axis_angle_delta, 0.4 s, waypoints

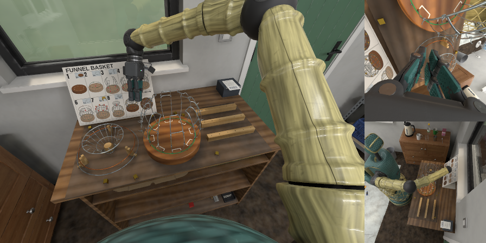R 739 105 1046, -42 15 -90, -84 30 44, 10. Base. Head -9 44. Camera 131 -13 1459, 71 -11 -70, -16 -99 0

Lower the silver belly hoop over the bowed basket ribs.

position: -1.3 5.2 -12.3; rotation: 0.24 0.34 -0.91 21.1
base: 0.0 0.0 0.0
